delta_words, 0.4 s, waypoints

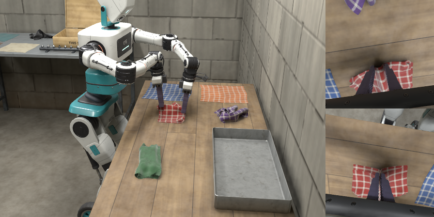R -7 819 1882, 12 99 -1, 9 0 100, 6. L 112 847 1878, -12 99 1, -10 0 -99, 32. Base. Camera 876, 0 41 91, 100 0 0

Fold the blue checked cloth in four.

R open 1 L close 6 B500500500
